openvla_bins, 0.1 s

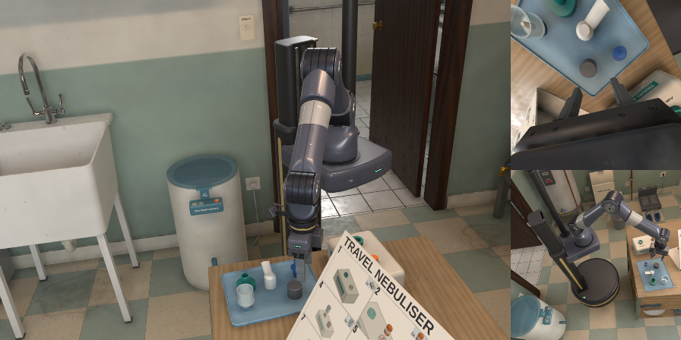R 119 238 1137, 7 88 47, 31 -46 83, 56. Base. Camera 834, -7 -88 -47

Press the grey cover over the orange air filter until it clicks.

122 133 130 128 129 128 130 128 128 128
